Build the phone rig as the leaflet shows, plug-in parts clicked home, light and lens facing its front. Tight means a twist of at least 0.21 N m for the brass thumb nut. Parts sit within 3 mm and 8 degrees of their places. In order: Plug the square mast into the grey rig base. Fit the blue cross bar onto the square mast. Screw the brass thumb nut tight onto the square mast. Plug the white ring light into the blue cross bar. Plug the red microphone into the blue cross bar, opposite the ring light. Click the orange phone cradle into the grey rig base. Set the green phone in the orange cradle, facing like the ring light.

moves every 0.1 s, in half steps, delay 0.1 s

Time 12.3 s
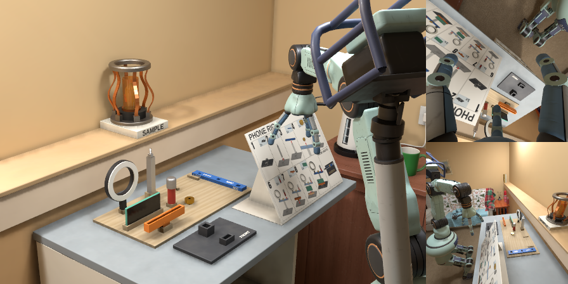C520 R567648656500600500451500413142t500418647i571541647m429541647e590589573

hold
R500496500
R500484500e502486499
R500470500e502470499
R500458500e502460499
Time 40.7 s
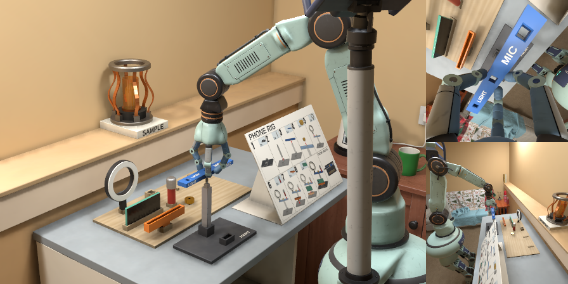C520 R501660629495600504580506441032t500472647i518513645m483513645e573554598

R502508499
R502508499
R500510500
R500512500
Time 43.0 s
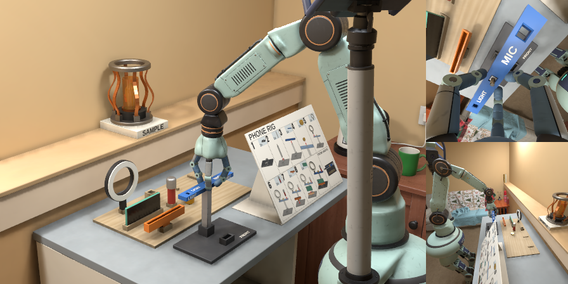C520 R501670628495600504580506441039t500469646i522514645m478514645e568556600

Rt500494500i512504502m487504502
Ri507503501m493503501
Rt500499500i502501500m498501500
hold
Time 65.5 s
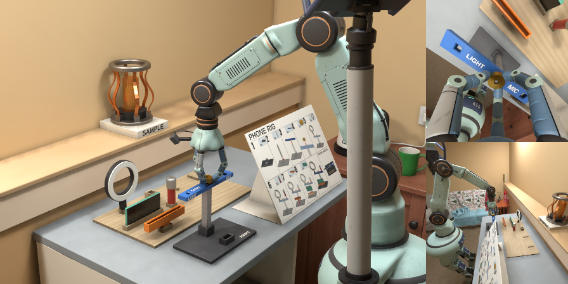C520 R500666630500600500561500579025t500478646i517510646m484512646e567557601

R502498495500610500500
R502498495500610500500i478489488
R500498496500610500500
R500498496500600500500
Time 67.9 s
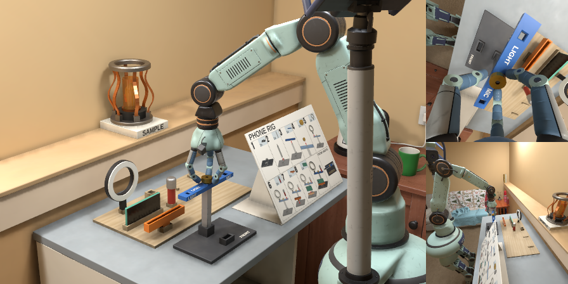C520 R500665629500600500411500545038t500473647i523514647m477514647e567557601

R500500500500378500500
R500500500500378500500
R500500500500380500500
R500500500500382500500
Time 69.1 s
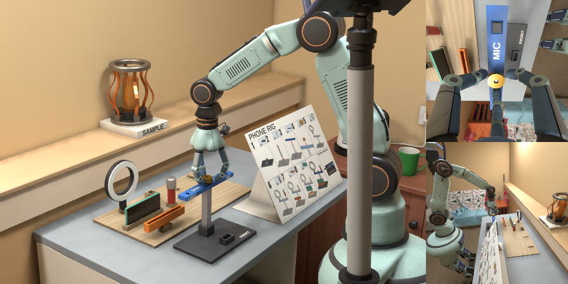C520 R500665629501600500560499420038t500473647i523514647m477514647e567557601

R500500500500430500500
R500500500500474500500
hold
R500500500
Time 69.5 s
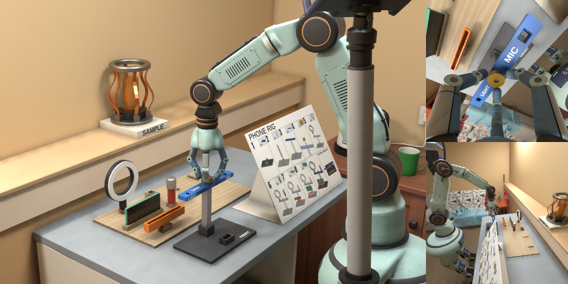C520 R500665629501600500583499444038t500473647i523514647m477514647e567557601

R500500500501502502500t500505500i496497500m504497500
R500500500500506500500
R502500499500512500500t500505500i496497500m505497500
R500502500500516500500t500499500i496497500m505498500
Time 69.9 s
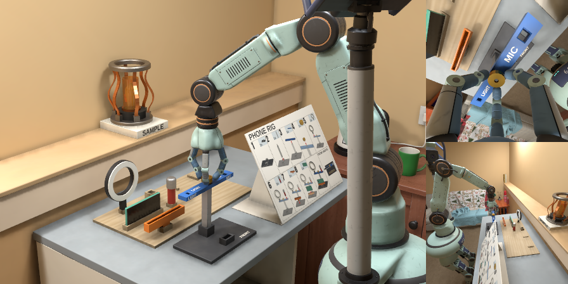C520 R500665629500600500580500440030t500476647i520512647m480511647e567557601

R500500500500524500500t500499500i496498500m505498500
R502500499500556500500t500502499i498499499m502499499
R500500500502590499500t500510497i490495495m509494495
R500500500502606499500t500516494i484491491m516490490
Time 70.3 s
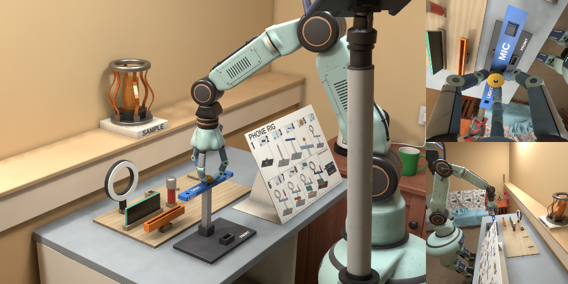C520 R500665629500600500549500413027t500476647i518510646m483511647e567557601

R500500500500610500500t500520491i478488487m522486486
R500500500500610500500
R500500500500610500500
R502500499500610500500
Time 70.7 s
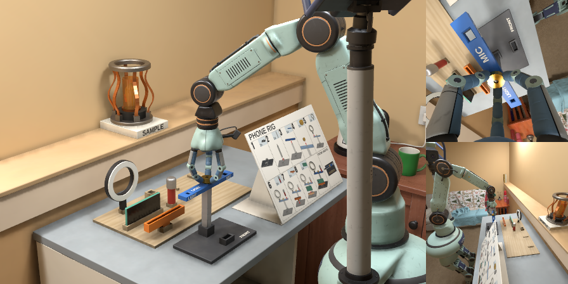C520 R500665629500600500470500405025t500478646i517510646m484511646e567557601

R503498501499610498500
R503498501499610498500
R502500499502610499500
R504500498502610499500
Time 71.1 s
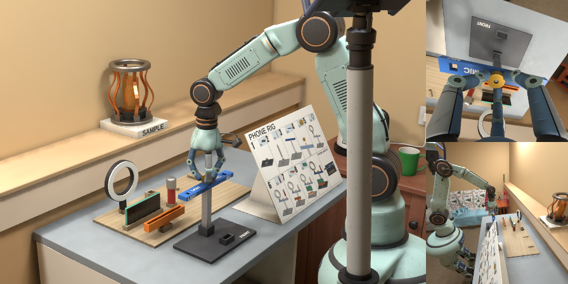C520 R499665630500600500410500457025t500478646i517510646m483512646e567557601

R504498498500612500500
R504498498500610500500
R504500498499610498500
R504500498499610498500
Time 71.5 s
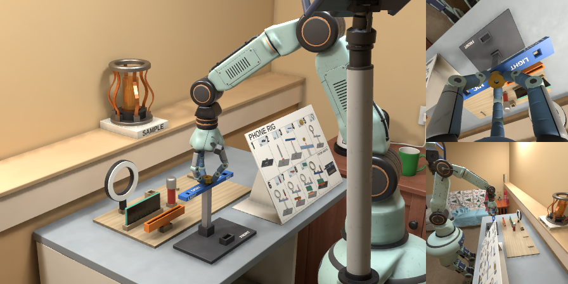C520 R499665630500600500407500537025t500479646i517510646m483512646e567557601

R504498498500610500500
R504498498500610500500
R503500497500610500500m521484487
R503500497499610498500
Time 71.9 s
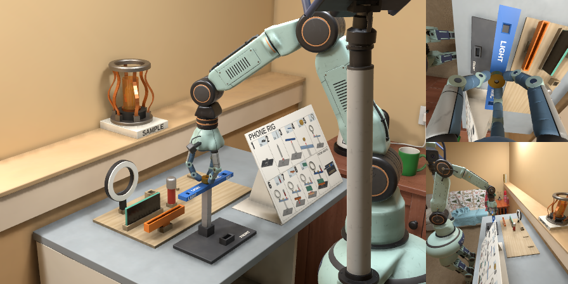C520 R500666630500600500464500593025t500479646i517510646m484512646e567557601

R503498497499610498500
R503500497502612499500
R503500497502610499500
R503498497500610500500i479489488
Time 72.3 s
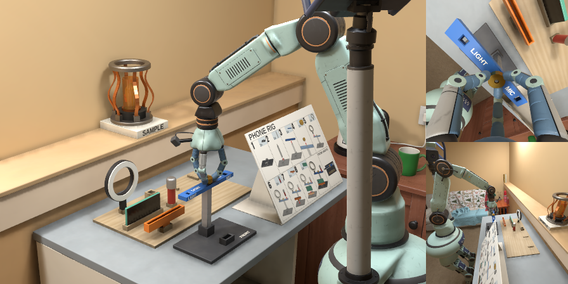C520 R500666630500600500543500590025t500479646i518510646m484512646e567557601

R501498497500610500500
R500500496500610500500
R500500496500610500500
R501498497499610498500
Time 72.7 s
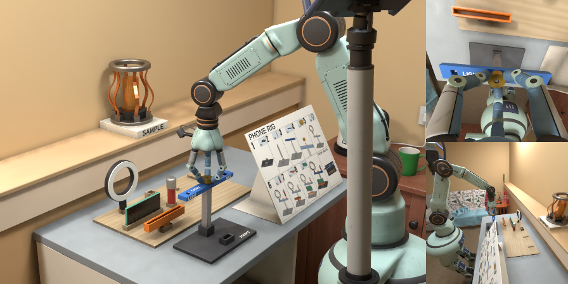C520 R500666630500600500596500529025t500479646i518510646m484512646e567557601

R501498497499602498500
R501500497500564500500
R501500497500524500500
hold
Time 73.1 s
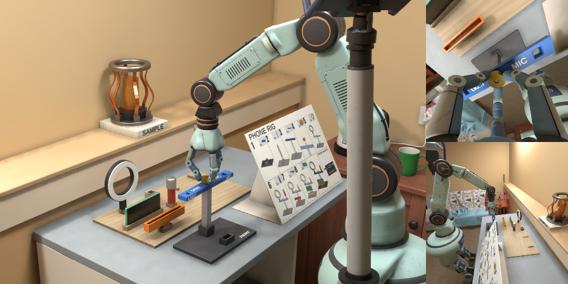C520 R500666630500600500598500481025t500478646i517510646m484511646e567557601

hold
R499498498500494500500t500514494i483492491m515488491
R499498498500480500500t500505498i494497497m505496497
R499500498500440500500t500499500i501500500m499501500
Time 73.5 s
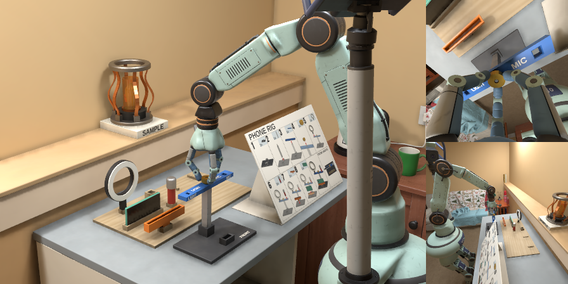C520 R500666630500600500599500486025t500478646i517511646m483511646e567557601

R501500497500402500500t500497500i503501500m498502500
R501500497498382501500t500495500i504502500m497502500
R500500500498378501500
R498500501498380501500t500499500
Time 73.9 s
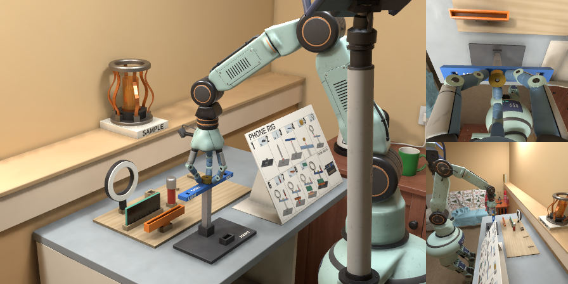C520 R500665629500600500579500562034t500473646i522513646m481513646e567557601

R500500500500382500500i501500500m497501500
R500500500500380500500i501500500m497501500
R500500500498378501500t500499500i501500500
R500500500498380501500i501500500m498500500
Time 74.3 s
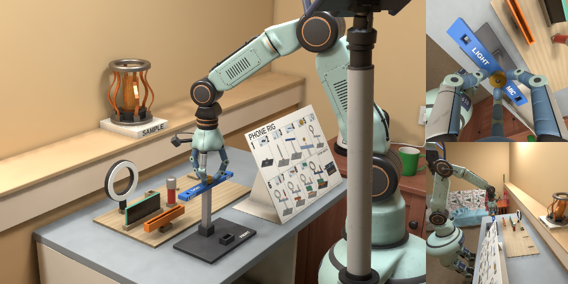C520 R500665629501600500501500600036t500474646i522513646m478514646e567557601

R500500500498380501500
R500500500498380501500
R500500500500380500500i501501500
R500500500500380500500
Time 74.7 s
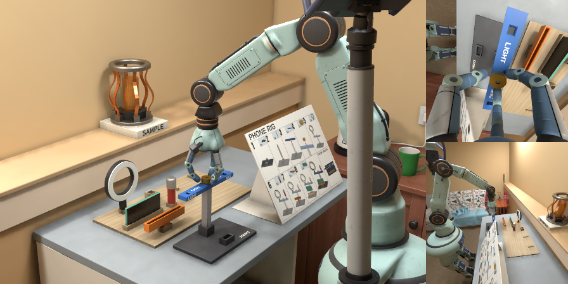C520 R500665629500600500423500564038t500473646i523513646m477514646e567557601

R500498500498380501500
R500500500498382501500
R500500500500382500500
R500500500500380500500
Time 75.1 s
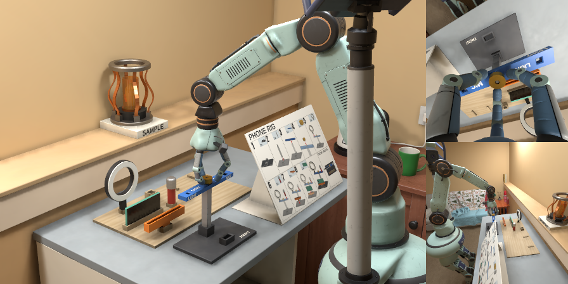C520 R500665629500600500402500480038t500473646i524514646m477514646e567557601

R500500500498380501500
R500500500498380501500
R500500500500380500500
R500500500500380500500
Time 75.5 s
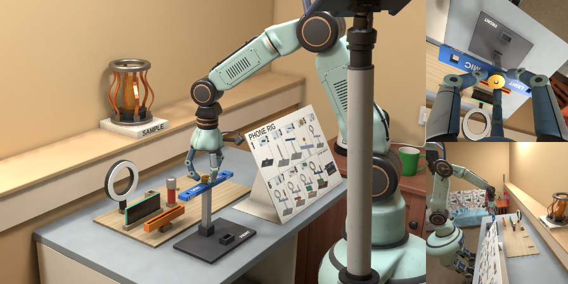C520 R500665629500600500455500411038t500473646i524514646m477514646e567557601

R500500500498380501500
R500500500498380501500
R500500500501380502500
R500500500501382502500
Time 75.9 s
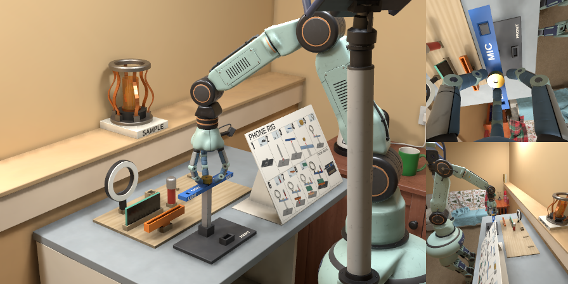C520 R500665629500600500541500409038t500473646i524514646m477514646e567557601

R500500500500388500500
R500500500500430500500
R500500500500476500500
R500498500500496500500m499500500
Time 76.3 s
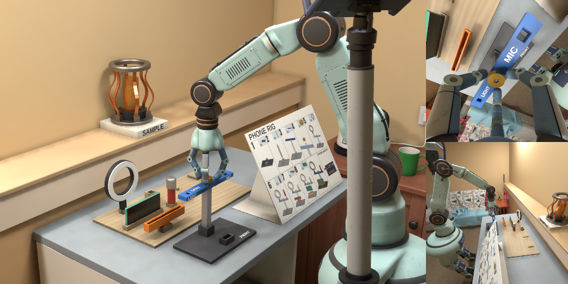C520 R500665629500600500582500443038t500473646i524514646m477514646e567557601

hold
R500500500t500505500i496498500m504497500
R500500500500506500500m504497500
R500500500500512500500
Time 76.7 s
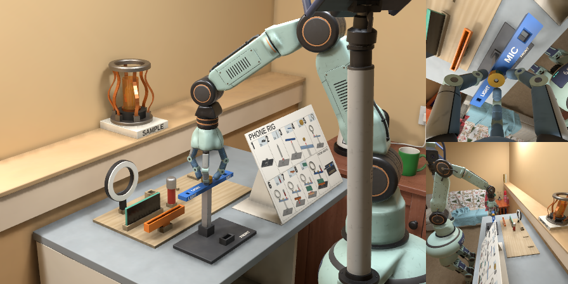C520 R500665629500600500581500442033t500476647i522513646m479512647e567557601

R500500500500516500500t500499500i496498500m504497500
R502500499500524500500t500499500i497498500m504498500
R502500499500556500500i496497500m504498500
R500500500500590500500i496497500m500501500
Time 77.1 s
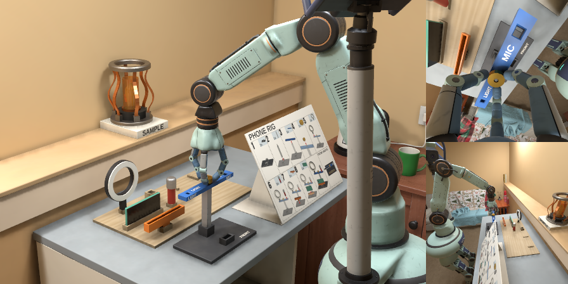C520 R500665629500600500565500424029t500475647i519511647m482511647e567557601

R498500501500606500500i498499500m499500500
R498502501500610500500t500508497i492496496m509493495
R500502500500610500500t500515494i483491490m518488490
R500500500502608499500t500519491i477488485m524485485
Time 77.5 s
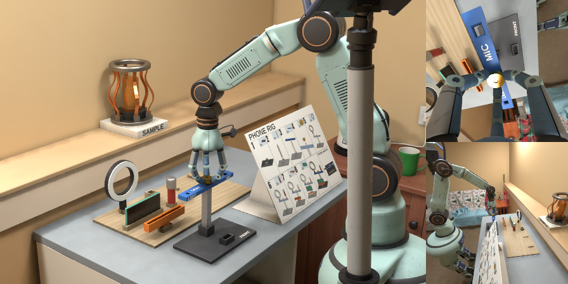C520 R500665629500600500490500400026t500477646i517509646m483511646e567557601

R501498502501610497500t500517492i478489487
R501498502500610500500m523485486
R503498501500610500500
R503498501500610500500
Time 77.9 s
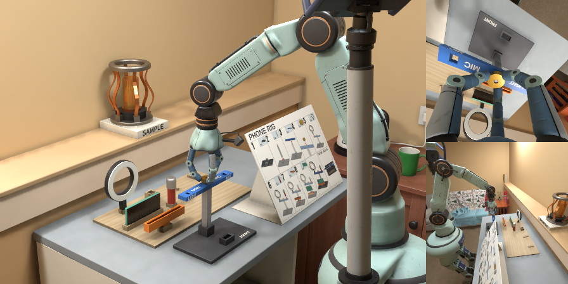C520 R500666629500600500420500439025t500478646i517509646m483512646e567557601

R503498501499610498500
R504498498499610498500
R504498498502610499500
R504498498502610499500
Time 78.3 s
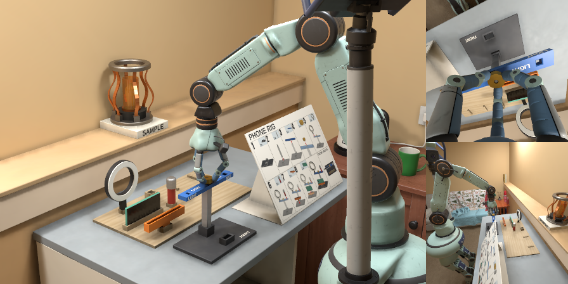C520 R499666630500600500401500517025t500478645i517509646m483512646e567557601

R504498498500610500500
R504498498499610498500
R506498498499610498500
R505498496500610500500
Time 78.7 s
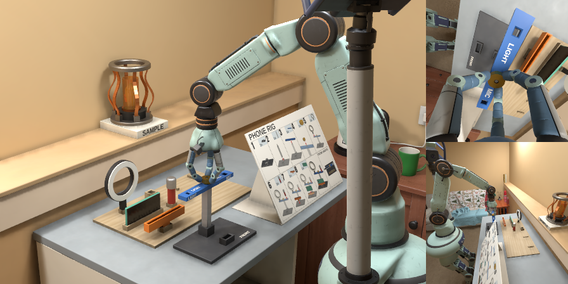C520 R499666630500600500445500583025t500478645i517509646m484512646e567557601

R505498496500610500500
R503498497500610500500t500515493i477490487m521483486
R503498497499608498500
R503498497499610498500
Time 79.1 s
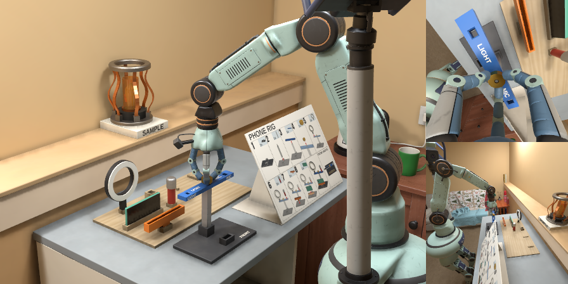C520 R500666630500600500523500597025t500479645i519508646m485513646e567557601

R501498497500612500500
R500498496502612499500i474494487m518480487
R501498497502610499500i473496487m515479487
R501498497500606500500i471499486m513475487
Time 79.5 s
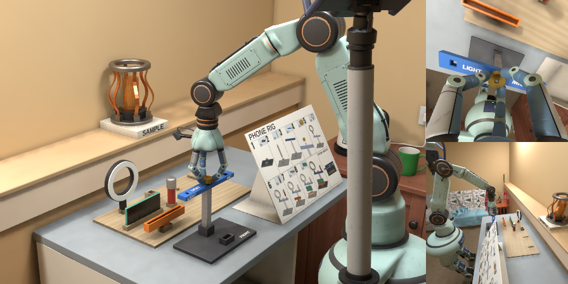C520 R500666630500600500587500550025t500479645i520501645m491518645e567557601

R502498495500582500500i471504487m510472487
R501500497500474500500t501515493i471506488m509469487
Rt501516493i474505489m507468487
R501498493
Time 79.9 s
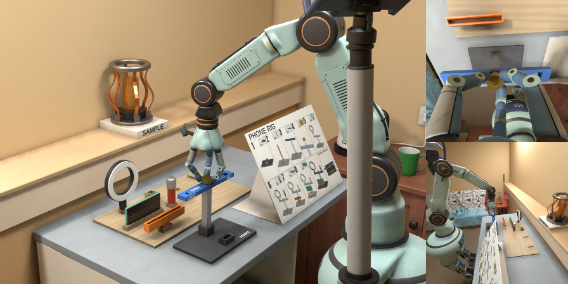C520 R500666631500600501591500542022t500478646i513507644m488517646e567557601

Rt501516492i479499490m512469485
hold
Rt501520490i478496488m515467482
R500500489500502500500t501521489i477496487m516466481
R500500489500508500500t501522489m516466480
R502500488499516498500t501522489m516465480
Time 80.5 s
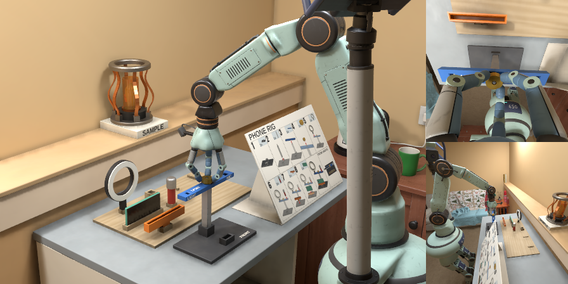C520 R500666631500600501591500541022t500478646i513508644m487516646e567557601

R502500488499520498500t501522489i478497488
R500500489t501521489
Rt501521489
hold
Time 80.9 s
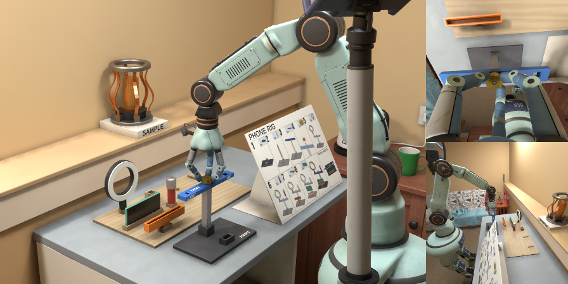C520 R500666631500600501595499532022t500478646i513507644m488516645e567557601

Rt501522489i476499488
R500500489498502501500t501515493i485497492m515477487
R500498489t500504499i496500499m503494499
Rt500498500i501501500m498500500
R501496491t500496500i502502500m495501500
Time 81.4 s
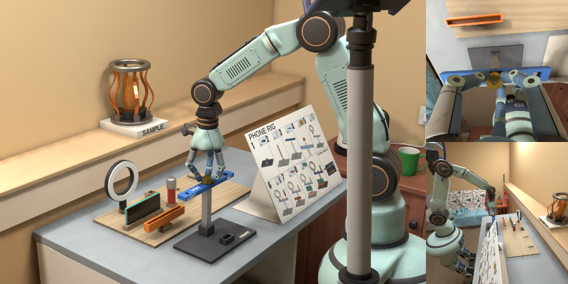C520 R500666631500600500595500532024t500477646i516507645m490518646e567557601

Rt500495500i502503499m494500500
Ri500502499
R499500498t500501500
Ri497501499
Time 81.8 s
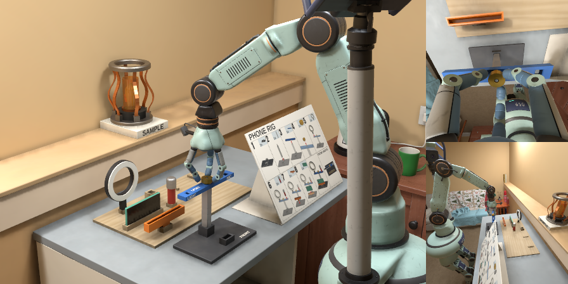C520 R500665630500600500595500532033t500472646i521509645m484518646e567557601

Ri496501499
R502494499t500493500i506507499m490503500
R502478499t500488500i513511500m485503500
R498464501500492500500t500488501i515512501m485502501
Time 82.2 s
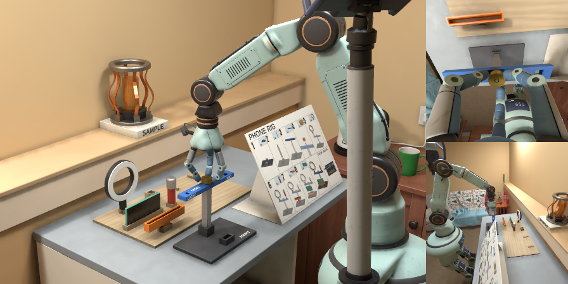C520 R500664630500600500595500532038t500471646i522512645m480519646e568557601

R490460506503470501500i510506502m490500501
R482462509503452501500i504501501
R475466512503440501500
R470474517503434501500m499500500
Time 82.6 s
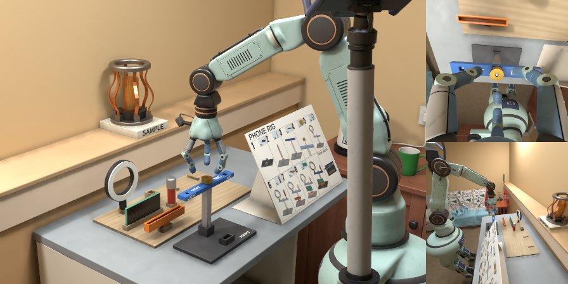C520 R497656631499600501584500555061t500462647i534520646m468520647e569556600

R468482517503432501500
R468486517503430501500
R470488517503432501500
R470492517503432503500
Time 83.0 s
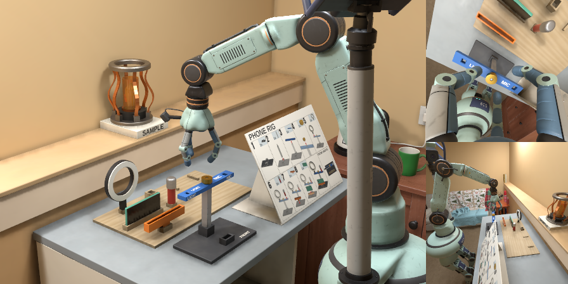C520 R490651635498600503546499589061t500462647i534520646m467520647e565558602

R471494514505432502500
R471496514504432500500
R473500513504432500500
R473500513506432500500
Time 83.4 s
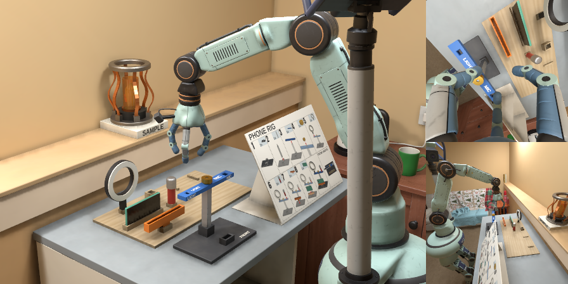C520 R484650638495600504497496600061t500462647i534520646m467520647e561560604

R473500513506432500500
R473500513506432500500
R475502512506432500500
R475502512506432500500
